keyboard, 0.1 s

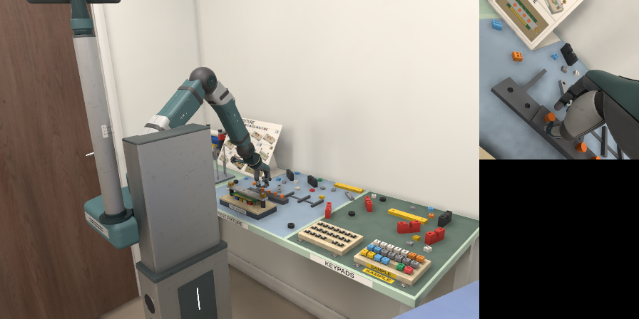R 69 612 1542, 0 100 0, 69 -1 72, 14, tips 15 26 125, 15 67 125, 6 44 74. Base. Camera 1518, -2 30 96, 100 6 0

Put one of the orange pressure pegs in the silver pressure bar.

> f1
